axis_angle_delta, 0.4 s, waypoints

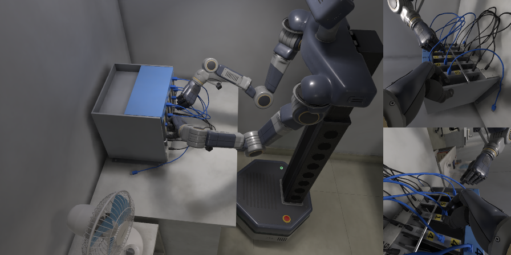R 570 -5 234, 68 1 -73, 1 100 2, 2, tips 14 35 124, 16 60 126, 7 45 65, -10 43 57, -22 41 52. L 589 179 255, 71 -7 -70, 5 100 -5, 9, tips 15 -30 124, 15 -64 125, 7 -43 74, -10 -40 66, -22 -39 59. Base. Camera 391 948 1234, 8 -63 -77, -99 -11 -2

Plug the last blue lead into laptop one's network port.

right position: 0.7 0.1 0.2; rotation: 0.49 -0.75 -0.44 1.2; gripper: 0.0; thumb: 0.1 0.8 -0.2; index: 0.1 -0.8 -0.3; middle: 0.0 0.0 0.0; ring: 0.0 0.0 0.0; little: 0.0 0.0 0.0
left position: 0.0 0.0 0.0; gripper: 0.9; thumb: 0.0 0.0 0.0; index: 0.0 0.0 0.0; middle: 0.0 0.0 0.0; ring: 0.0 0.0 0.0; little: 0.0 0.0 0.0
base: 0.1 0.0 0.0
